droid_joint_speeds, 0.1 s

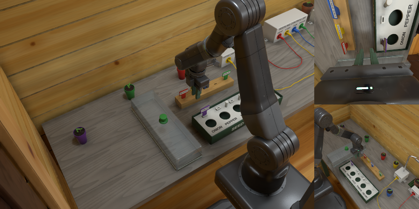R joints -6 35 100 1 45 96, 492 -18 135, 0 1 -100, -100 1 0, 18. Torso joints 470. Base. Camera -254 555 1077, 61 -31 -73, -51 -86 -6

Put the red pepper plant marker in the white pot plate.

[0.01, 0.40, -0.57, -0.08, 0.15, 0.17, 0.83, 0.000, 0.000, 0.000, 0.00]
